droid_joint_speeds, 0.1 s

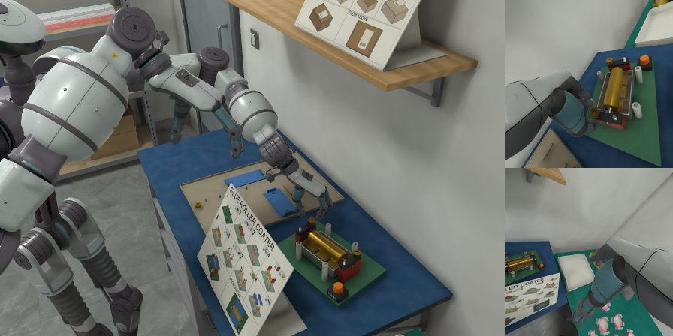R joints 105 38 -59 109 70 -106 61, 638 -106 645, 0 0 -100, 100 0 0, 119, tips 21 -14 152, 30 130 154, 6 130 155. L joints 85 58 -99 98 43 -50 68, 736 344 126, 1 -1 -100, -99 -13 -1, 35, tips 22 -30 153, 30 -85 154, 6 -86 154. Torso joints 560. Base. Camera 1058 -808 1118, -34 76 -56, 92 38 -6

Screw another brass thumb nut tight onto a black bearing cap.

[0.01, -0.01, 0.00, -0.01, 0.00, 0.00, 0.00, 0.00, 0.000, 0.000, 0.000, 0.000, 0.000, 0.000, 0.000, 0.000, 0.000, -0.03, 0.21, 0.05, 0.22, -0.18, -0.58, 0.83, 0.71, 0.000, 0.000, 0.000, 0.000, 0.000, 0.000, 0.000, 0.000, 0.000, -0.003, 0.000, 0.000, 0.00]
